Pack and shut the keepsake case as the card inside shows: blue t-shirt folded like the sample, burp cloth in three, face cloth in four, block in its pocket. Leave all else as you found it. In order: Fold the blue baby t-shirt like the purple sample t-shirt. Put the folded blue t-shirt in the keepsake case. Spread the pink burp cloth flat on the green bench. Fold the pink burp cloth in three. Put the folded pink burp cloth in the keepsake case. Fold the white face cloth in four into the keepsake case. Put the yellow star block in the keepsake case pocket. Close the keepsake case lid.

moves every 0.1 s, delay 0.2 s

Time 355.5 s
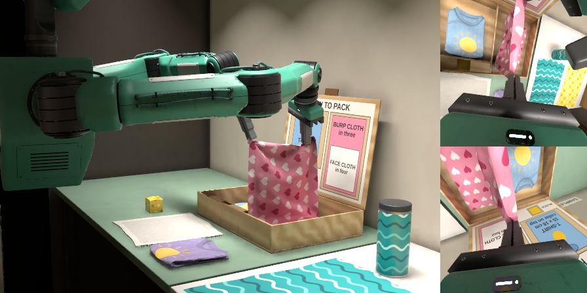C509 R559561652510591540455469584002e514518546 L519556631538592487545469416002e443509713

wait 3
R501501496500501500500 L501501497500501499500
R503503493 L503503495
R505505491500501500500 L504505493500501500500
R506506490 L504506492
R506508489500501500500 L505508491500501500500
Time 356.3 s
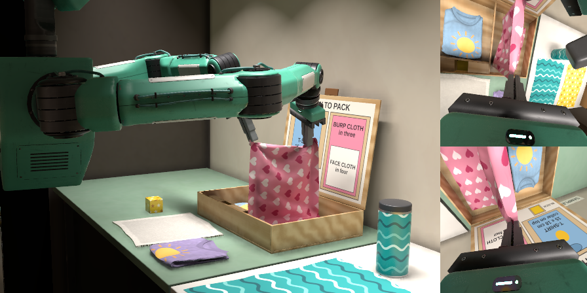C509 R561562650510591539456469584002e514519545 L520557629538591487544469416002e444510712

R505510489 L505510490
R506512487500501499500 L505512489500501500500
R507513486500502499500 L506513488
R507513486 L507513487500501499500
R507514486500501500500 L506514488500501499500
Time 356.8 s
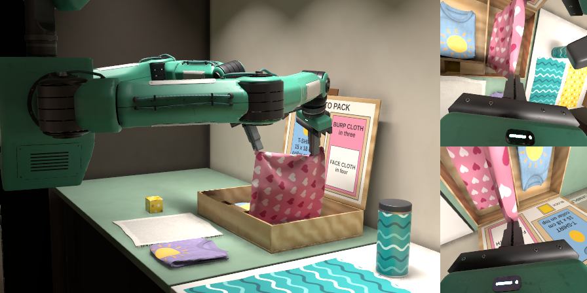C509 R565568643512591539457469585002e515522540 L524563624538592486543470415002e448513708

R507514486 L506514488501501500500
R507515487500501500500 L506515488502501501500e510505485
R507515486 L506515487502501501500
R507515486500501500500 L506515487502501501500
R506515486 L505516488503501502500
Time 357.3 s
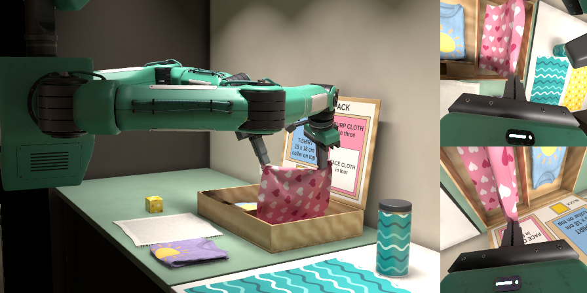C509 R569577636512591539459469586002e515526535 L528572617537592487541472413002e453517701

R506516487 L505516488503501501500
R506515488 L506515488503500501500
R505514488 L505514489503500501500
R504515488 L505514489502500501500
R504514489 L505514489502500501500
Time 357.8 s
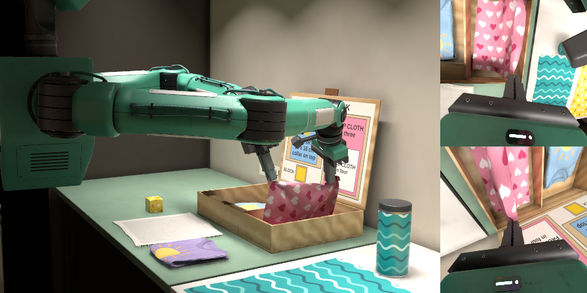C509 R573586629512591539460469586002e515531530 L532581610534594492541478412002e458521691

R505513490 L504514490503500501500
R504513491 L503513490503500501500e507504481
R501508495 L502507494
hold
hold
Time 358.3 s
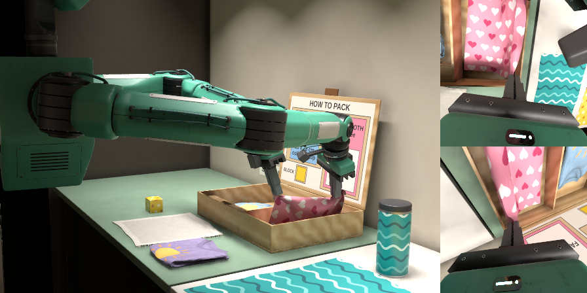C509 R576594623512591539460469586002e514535527 L535589604532595497541483410002e462524681

R499498501
hold
hold
hold
R498502501 L499502501
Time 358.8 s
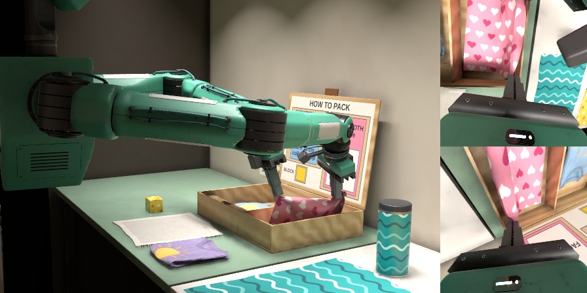C509 R577594623512591539460469586002e514535527 L535589604532595497541483411002e463524680

R499506501499500499500 L499506502
R499508502498500499500 L499508503500500501500
R499507503 L498508503
R498507504498500499500 L497508503499500501500
R497508504 L497508504
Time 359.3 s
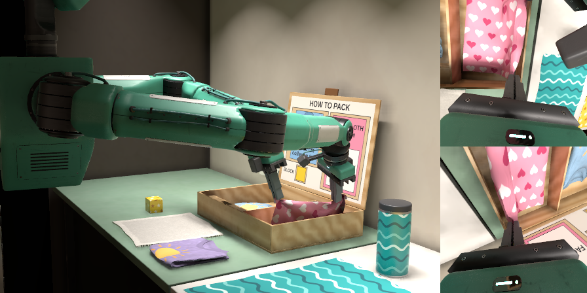C509 R577597623513592537460471587002e514536528 L535592605531595497541483411002e463525680

R496508506497500499500 L496508507
R495508508495500498500 L494509510500500501500
R493507512494500498500 L493510513
R492508513494500498500 L492510515499501501500
R492509513495500498500 L491511515499501501500
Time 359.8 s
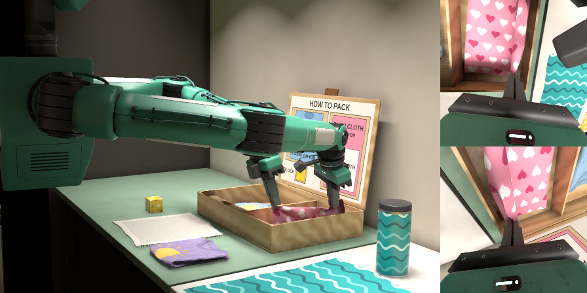C509 R575602626515594532459477588002e514537532 L534597608530595496542483411002e462529683

R493510512495500498500 L491512515500500502500e495504511
R492510512495500498500 L491512514
R492510512495500497500 L492512515500500502500
R493509512495500497500 L492513515500500502500
R493510512495500497500 L491513515500500502500
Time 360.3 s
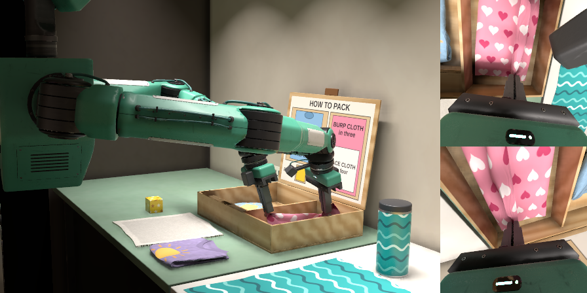C509 R572608633518596522459487590002e514538542 L530604616527596495541484410002e459531690

R493509511496500498500 L492512513
R493508510496500498500 L493511512501500501500
R494507509496500498500 L493510511
R494506508496500497500 L493510511501500502500
R494506508496500497500 L493510511501500502500
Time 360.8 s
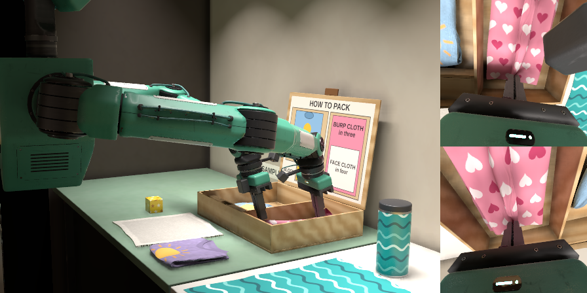C509 R569614640522597514458497591002e512539552 L526611624524597496542486410002e456535696

R496505507496500498500 L494509509502500501500
R496504506497500499500 L495507508502500501500
R496503505498500499500 L495506507502500502500
R496503504498500499500 L496506506e500499500
R496503503 L496505505502500502500e500500499
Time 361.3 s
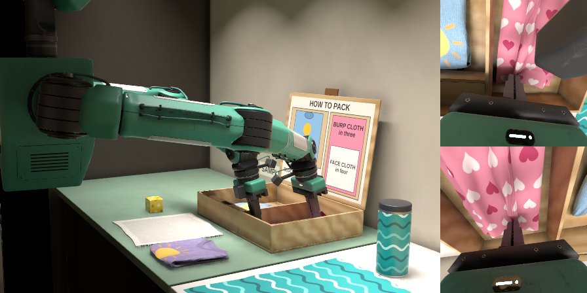C509 R567617643525597508458504591002e511540559 L524616629522598498542489410002e454537699

R497502503499500499500 L497504505e500503499
R498502502499500499500 L497504503502500501500
R498501501 L498502502501500501500
hold
hold
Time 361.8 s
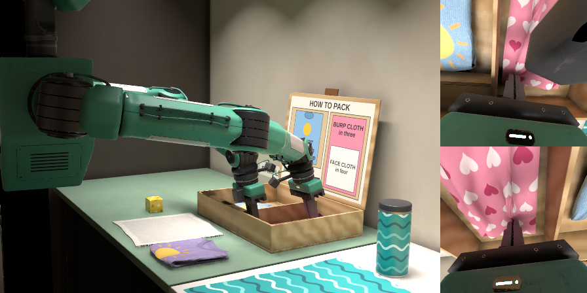C509 R566619646526596505458507591002e509541563 L522620632519598501542493410002e454538699

L499499500
hold
R499500500 L499501500502500501500
R498502501501500501500 L499502500503500501500
R498503501502500501500 L499503500503500501500
R498503501503500501500 L499503499503500501500
hold
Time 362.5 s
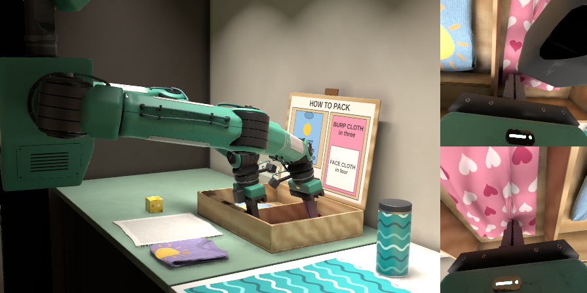C509 R566620646526597506458506591002e509542563 L522620632518598503542495409002e455538697

hold
hold
R497500502500500500512 L500500499500500501512
R496500505500500500519 L500500498500500501517
R496499505 L500501498
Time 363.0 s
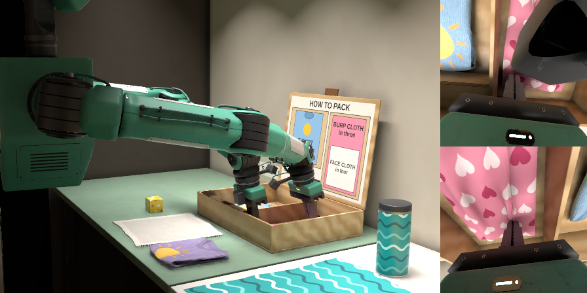C509 R566621646525597508458503591002e509543562 L522621632517598506542498409002e455538696

R497499503500500499508 L500500498500501499506
R497499503
R497499503500500500507 L499500499500500500505
R497500503 L500500499
R498498502 L500499498
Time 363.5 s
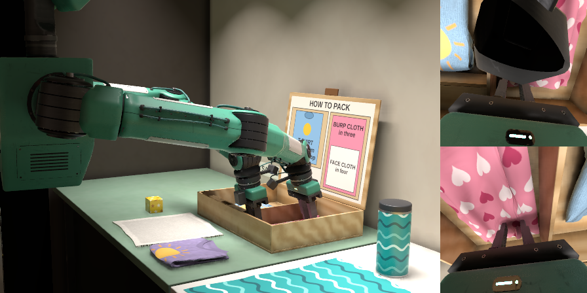C509 R564621648525596508458503591029e509543564 L523621631517598506542498409025e456538695

R498490501 L500491498
R499482500501500500500 L500483498
R500477498 L500478498
R500476497501500501500 L500476498e502487499
R503473495502500502500 L503474498498500501500
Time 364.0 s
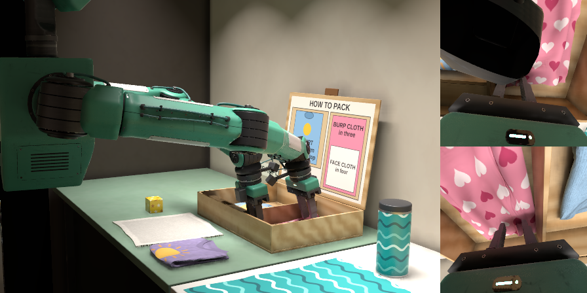C509 R564617650525597509458503591036e509541564 L523618630516598506542498409030e456536695

R506471493503500504500 L506472497496500502500
R507469491504500505500 L507472497495500502500
R506469491504500504500 L507471497495500501500
R506469491504500504500 L507471497495500501500
R506470492504500504500 L506473497495500502500
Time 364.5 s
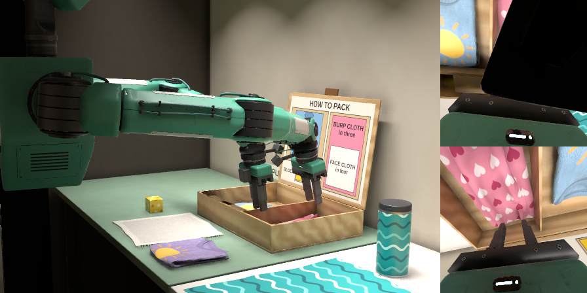C509 R566603647520597513458496591036e512534558 L526604629514599501542495409030e456530696

R503482495e501497499 L503483499e501494498
R500494498e499498502 Le502496499
Re499500504 L499499500
R499498500500500500500
hold
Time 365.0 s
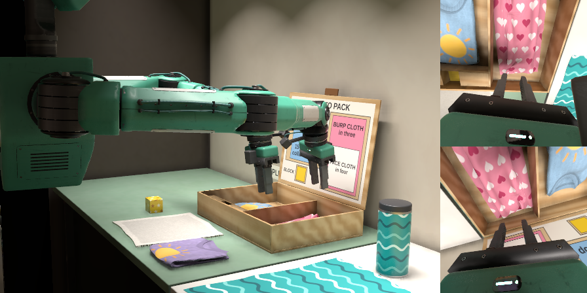C509 R569591643515597518459489590036e513530553 L529593628512599495542490410030e456526696

R497498500 L496498500
R485498502 L483497503
R473496505499500500500 L469495506500500500503
R466494507 L460494507501500500500e485493524
R464495507 L458494507501500500504e486491521
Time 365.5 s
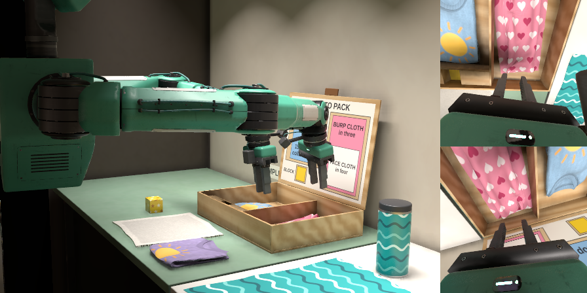C509 R567591644515597518459489590036e513529552 L526593628512599495542490410030e455526698

R463497506499500499500 L458496505
R461499506 L457498505501500501500
R457498507499500500500 L453498505501500502500
R455500506499500500500 L451500505501500502500
R461500505499500500500 L458500504501500502500
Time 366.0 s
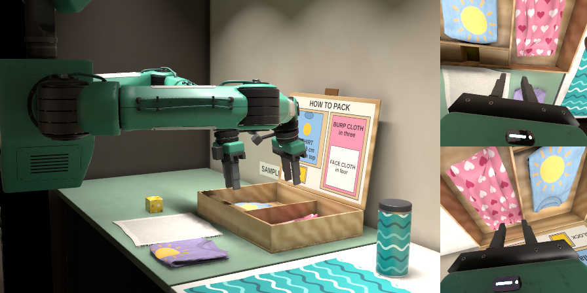C509 R550589647516597517458491591036e514526549 L506591631513599496542491410034e446522711

R468500504499500500500 L467501503e490498511
R472501503499500500500 L472501502
R471501503 L470501501501501502500
R462501504499500500500 L460502502
R453501505498500499500 L452502502501500502500
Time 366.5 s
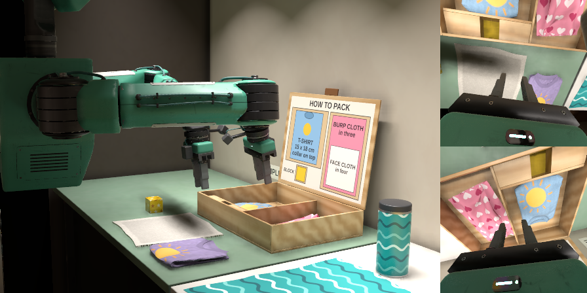C509 R528590651516598515459493591036e514524551 L483591634510599497542493410034e439521719

R451503504 L451503501501500502500e490501509
R456503503499499500500 L455503500501500502500e492500508
R463504500498500500500 L462503499501500503500e495502504
R467505499 L466504498e496504504
R469506499498500501500 L469506497500501502500e497505503
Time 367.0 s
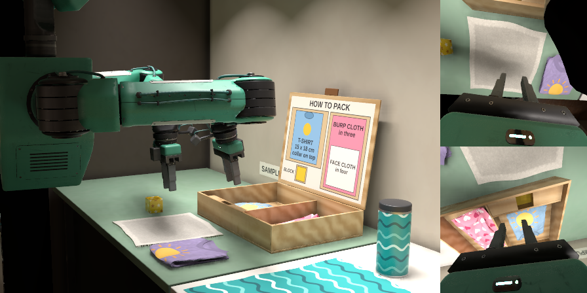C509 R505591654518598513458496591036e512523557 L459593635507600499542496409034e434522724

R471506499 L471506497500501503500
R473507498499501501500 L473506497
R475507497499501501500 L475506497501500502500
R479508497498501501500 L479508496501501502500
R483508496 L483507495501501502500
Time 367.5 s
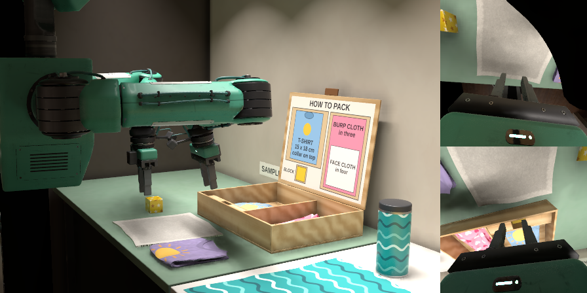C509 R490595654517598510459498591036e511525563 L444596635503600499541498409034e433524725

R489506497 L490504496500500502500
L496501498500500501500
hold
hold
hold
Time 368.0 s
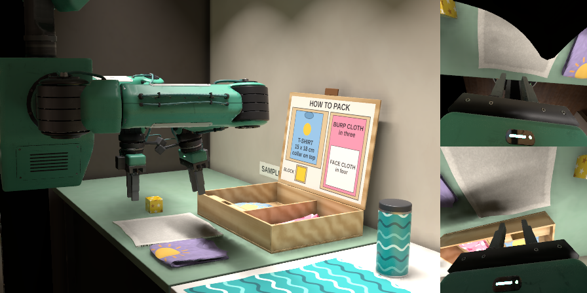C509 R481599653516598507460500592036e510527566 L435599633500600500540500408034e435528724

hold
L500500499
R500499498 L501500498
hold
R500499499
L499499499
hold
R500509499 L499509498
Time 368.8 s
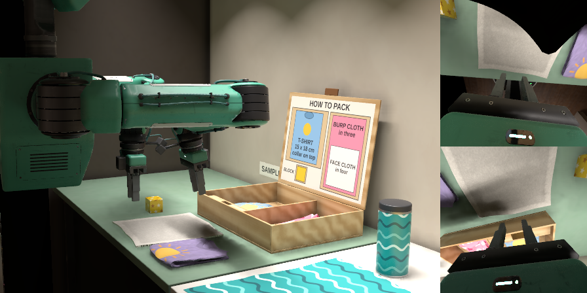C509 R481599652516598507460500592036e510527566 L436600633500600500540500408034e435528723

R502526500499499501500 L499526496500499500500
R503537500 L499537495
R503537500500499501500 L499537496500499500500e502525494
R502530500500499501500 L498530496
R501522499499499501500 L498522496500499499500
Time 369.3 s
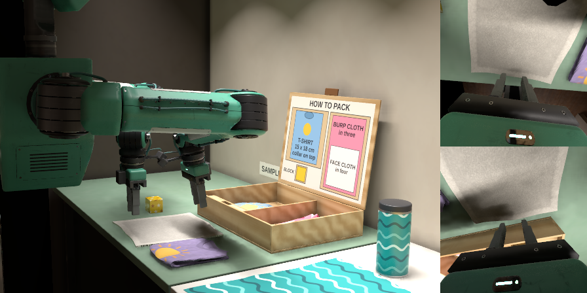C509 R482611653515599506459500591036e509533567 L436612632500600500541500409034e436535722

R500516499500499501500 L499516498
R500511499 L500511499500499500500
R500508499 L500507499
R499505499 L499505498
R499503499 L499504499
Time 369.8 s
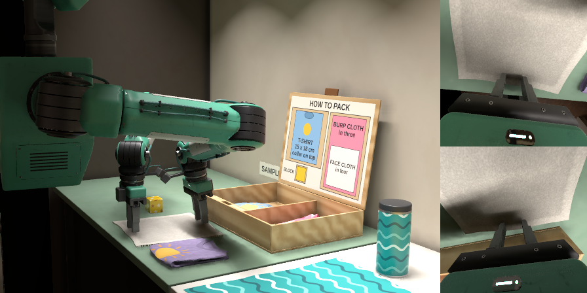C509 R483621653513599506458500591036e508540567 L436622631500600500543500410034e436544720

R499502499 L499502499
R499502499 L499501499
hold
hold
R499502499500500500490 L499501500500500500492
hold
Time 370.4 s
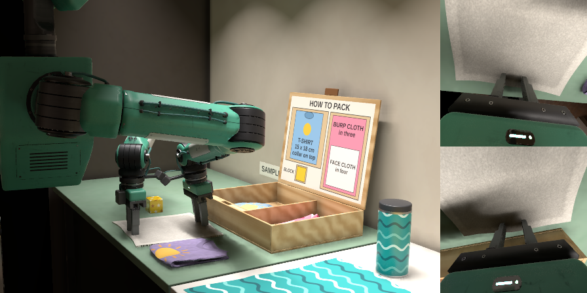C509 R483623653513599506458500591036e508541567 L435624631500600500543500410034e436545720

hold
L500501499
R500502499500500500491 L500501499500500500490
hold
hold
hold
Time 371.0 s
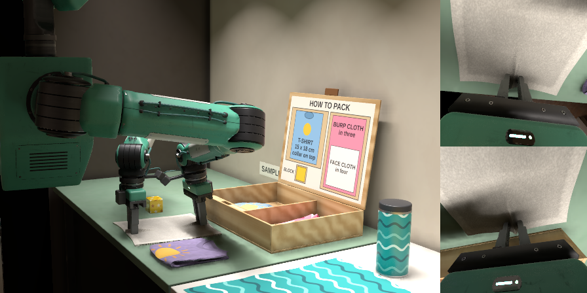C509 R483623653513599507458500591018e508541567 L435624631500600500543500410018e436545720

R500502499499500500491 L499501500500500500493
hold
R500502499500500500500 L499501500500500500497
hold
L500501499
